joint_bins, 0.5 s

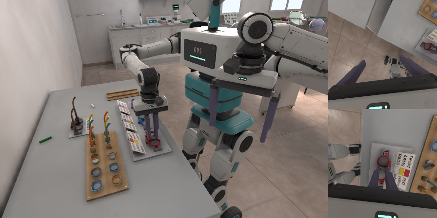R joints 86 6 -92 89 -94 87 7, 414 45 38, 0 1 -100, 97 -23 0, 19. L joints 139 81 -112 122 -70 109 -116, 318 370 219, 0 0 -100, 38 -93 0, 128. Torso joints 366. Base. Camera 719 649 534, -45 -75 -48, -85 53 -3

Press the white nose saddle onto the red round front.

133 129 132 131 132 132 130 0 129 129 128 129 128 129 129 255 128 128 128 128
